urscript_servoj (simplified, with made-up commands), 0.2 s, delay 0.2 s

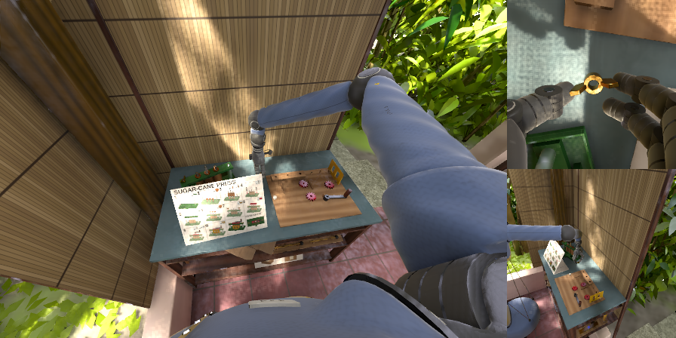R joints 93 30 -120 89 -63 3 -33, 819 -203 107, -1 -1 -100, -100 -3 1, 34, tips 0 -29 177, 15 31 178, -15 24 177. Torso joints 872. Base. Head -13 46. Camera 138 -24 868, 68 -15 -72, -22 -98 0
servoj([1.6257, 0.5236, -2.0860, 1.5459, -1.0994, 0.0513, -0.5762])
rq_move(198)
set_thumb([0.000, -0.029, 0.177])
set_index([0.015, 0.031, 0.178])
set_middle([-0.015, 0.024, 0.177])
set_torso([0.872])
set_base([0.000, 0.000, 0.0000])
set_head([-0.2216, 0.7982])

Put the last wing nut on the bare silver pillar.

servoj([1.6633, 0.3812, -2.0571, 1.4450, -1.1532, 0.1305, -0.5999])
rq_move(224)
set_thumb([0.000, -0.024, 0.175])
set_index([0.015, 0.023, 0.176])
set_torso([0.874])
set_base([0.000, 0.000, 0.0004])
set_head([-0.2193, 0.7984])
